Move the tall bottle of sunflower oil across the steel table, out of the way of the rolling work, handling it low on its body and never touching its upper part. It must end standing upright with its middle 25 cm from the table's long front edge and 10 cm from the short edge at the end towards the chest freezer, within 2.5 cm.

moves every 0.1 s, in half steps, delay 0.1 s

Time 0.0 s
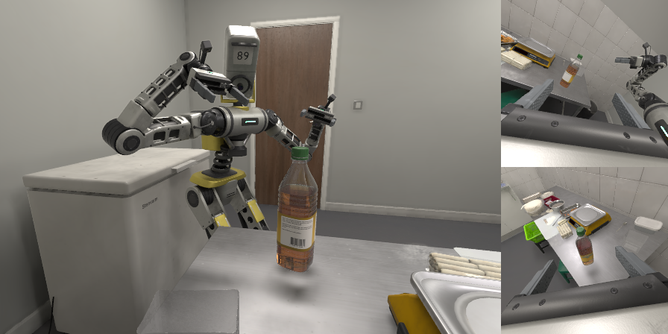C513 R488492414562551440432495427110e411515421 L565505493462511408411469533110e577555588

hold
R505508487
R514522465499498497500
R522540444498494495500
R528558434498492495500
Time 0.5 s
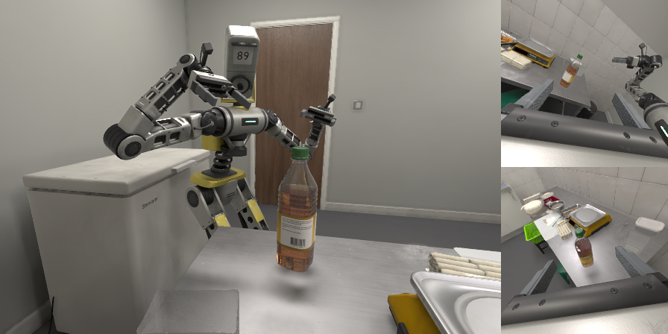C513 R490495409563550440433496426110e411519422 L565505493462511408411469533110e577555588

R531574437498492495500
R532588446498494495500
R531594459497494492500e496588554
R531598471497492492500e493582562
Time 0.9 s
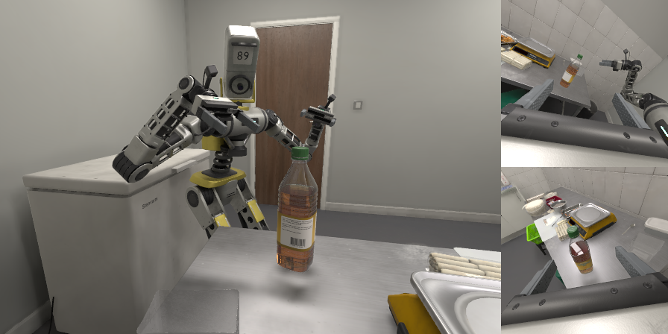C513 R496512396568547443437497422110e411538428 L565505493462511408411469533110e577555588

R528602483497492492500e495576569
R528604489498492495500
R528604494498492495500
R527604498498492493500
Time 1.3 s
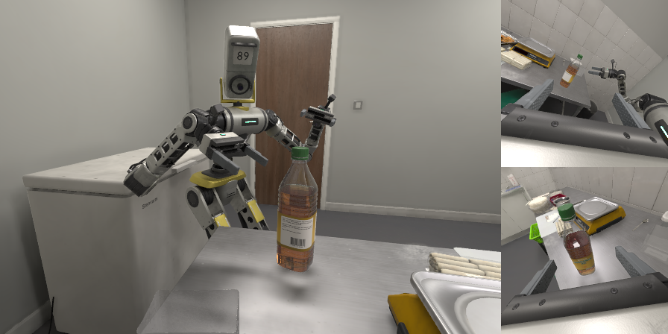C513 R503534392573542447442499419110e410554442 L565505493462511408411469533110e578555588

R527604502497494492500
R529604503496494494500
R527590502498494495500
R522568500500494496500e501508520
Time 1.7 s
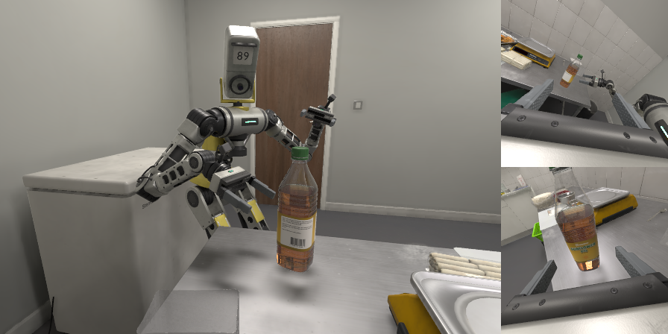C513 R509556392578537450446499416110e411564456 L565505493462511408411469533110e578555588

R513540499
R504516500
hold
hold
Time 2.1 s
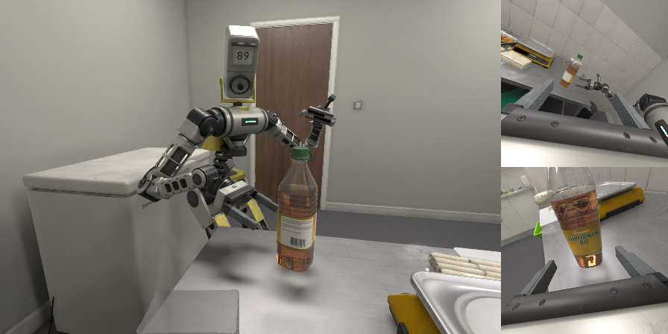C513 R511563392580536451448500415110e412565459 L565505493462511408411469533110e577555588

R506502496
R534512479497500497500
R563526460496500494500
R580532450497500492500
R582528450495500492500
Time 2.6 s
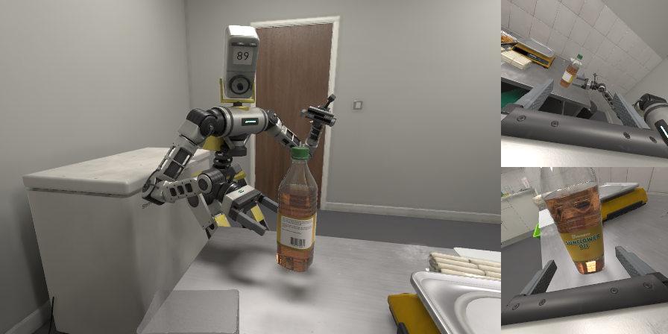C513 R518566388580533451448500415110e418568456 L565505493462511408411469533110e577555588

R569520460496500494500
R548514471497500497500
R525506486499500497500
R508502497
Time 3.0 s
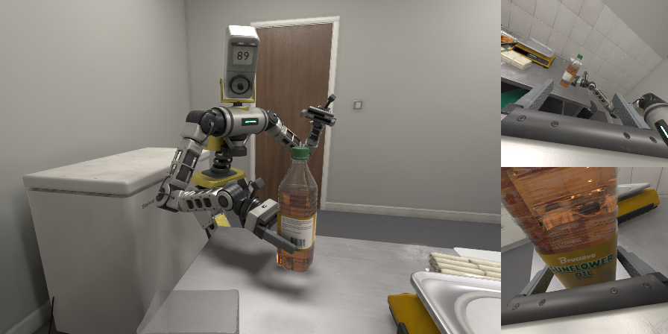C513 R533571379582528450448500415110e432572449 L565505493462511408411469533110e577555588

hold
R498500499500500500460
hold
hold
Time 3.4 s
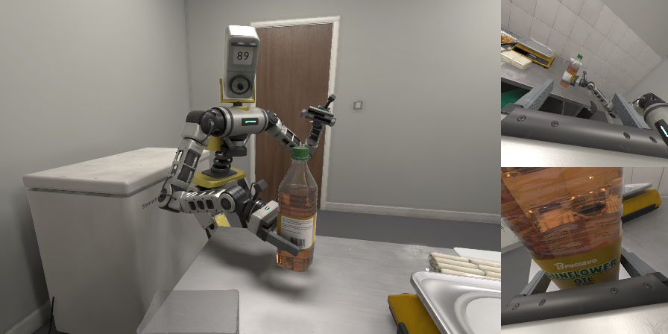C513 R534571378582528450448500415098e433572449 L565505493462511408411469533110e577555588

hold
R500496500
R500472500
R500448500
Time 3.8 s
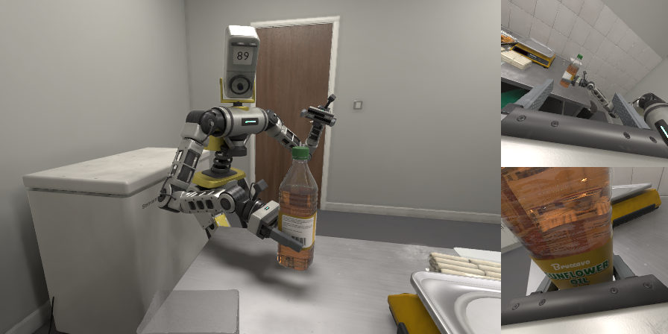C513 R534571378582528450448500415073e433572449 L565505492462511408411469533110e577555588

R500446500
R499470502
hold
hold
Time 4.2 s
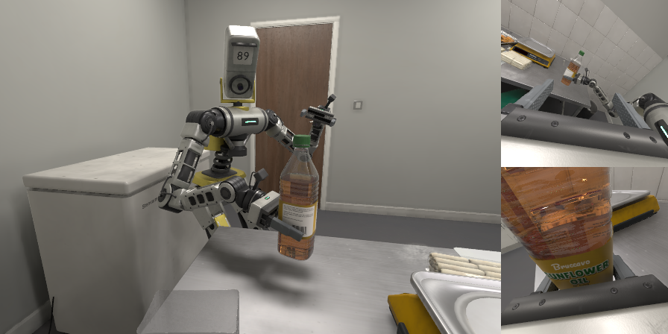C513 R534565378582528450448500415073e434571447 L565505492462511408411469533110e578555588

R474492490498504499500
R447492477498508499500
R421492465500510500500e445478502
R409494458500514500500e438474506
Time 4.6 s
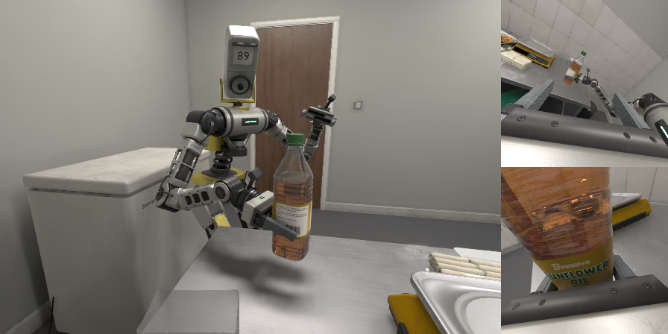C513 R528564376581528448446500416073e430570448 L565505492462511408411469533110e577555588

R402494453500516500500
R400498454500516500500
R400504454500516500500
R405514457500514500500
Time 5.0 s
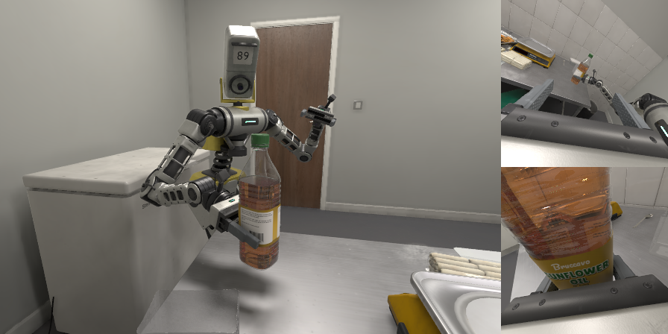C513 R508563367575528440437500422073e417565450 L565505492462511408411469533110e577555588

R426522465497512501500
R449530476499510502500
R472528489500508500500
R489520496
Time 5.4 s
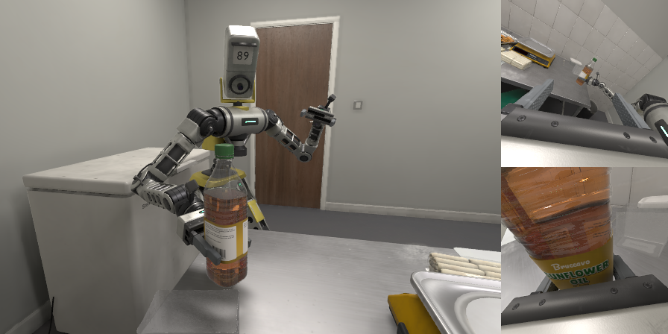C513 R492569359569528433430500428073e410561453 L565505492462511408411469533110e577555588

R497510501500502500500
hold
hold
R499504502500500500537
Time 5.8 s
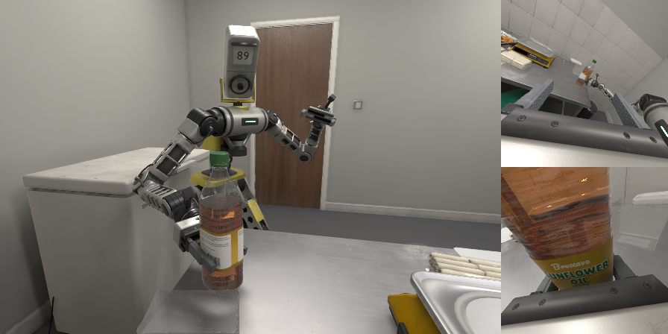C513 R490571359568527432429500430073e410562454 L565505492462511408411469533110e577555588

hold
hold
hold
R497500503
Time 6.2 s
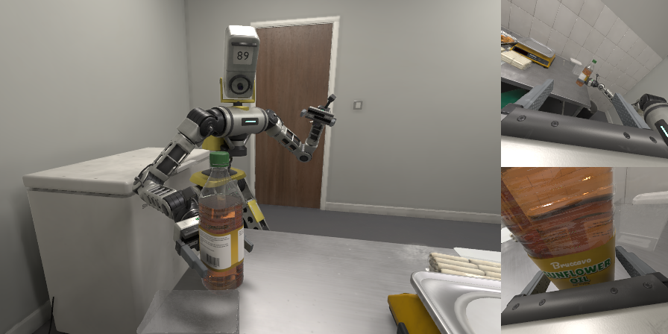C513 R490571359568527432429500430110e410562454 L565505493462511408411469533110e577555588

R476496523503500503500
R455492545504500506500e456480541
R437484563506500507500
R432478570508500507500
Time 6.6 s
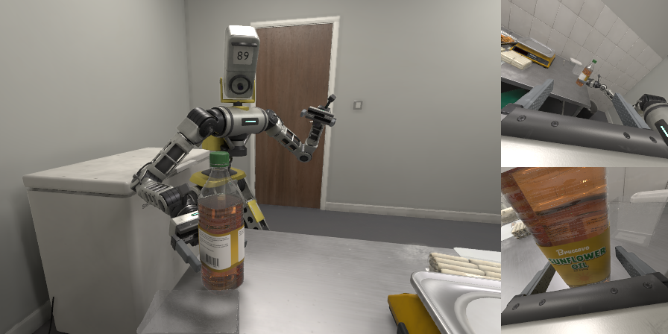C513 R485571364567530432429500430110e406560459 L565505493462511408411469533110e577555588

R437474563508500507500
R451474549507500505500
R472484528503500503500
hold
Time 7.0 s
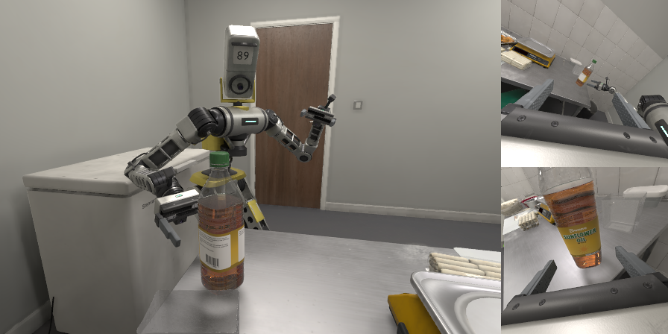C513 R472565377565537434429500430110e395553472 L565505493462511408411469533110e577555588

hold
hold
hold
hold
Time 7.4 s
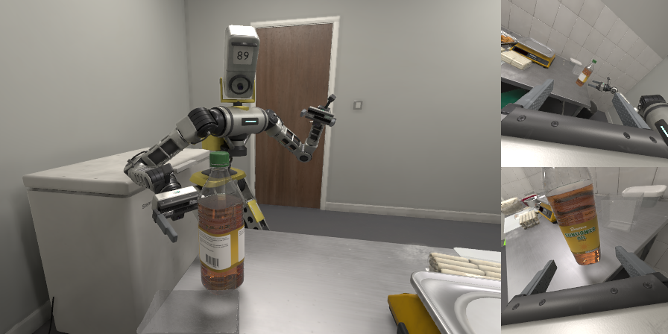C513 R471565378565537434429500430110e394552474 L565505493462511408411469533110e577555588

hold
hold
hold
hold
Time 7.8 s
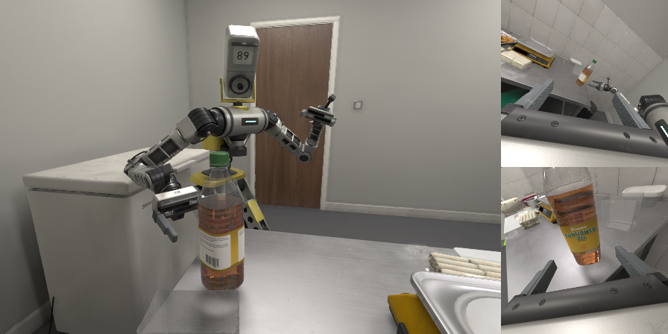C513 R471565378565537434429500430110e395552473 L565505493462511408411469533110e577555588

done
